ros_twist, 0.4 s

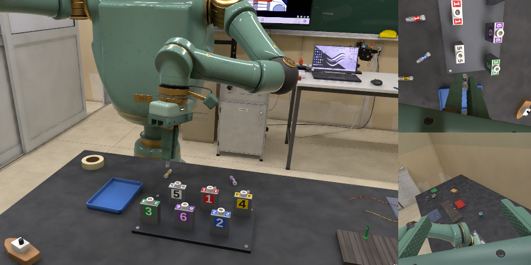R 440 38 554, 48 83 -28, 86 -51 -2, 110. L 475 164 138, 14 -5 -99, 94 -32 15, 9. Camera 1146 332 467, -92 -14 -37, -16 99 3

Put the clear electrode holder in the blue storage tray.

right_twist: {linear: {x: 0.000, y: 0.000, z: 0.000}, angular: {x: 0.00, y: 0.00, z: 0.00}}
right_gripper: {position: 0.110}
left_twist: {linear: {x: -0.020, y: -0.082, z: 0.003}, angular: {x: 0.07, y: -0.68, z: -0.90}}
left_gripper: {position: 0.000}
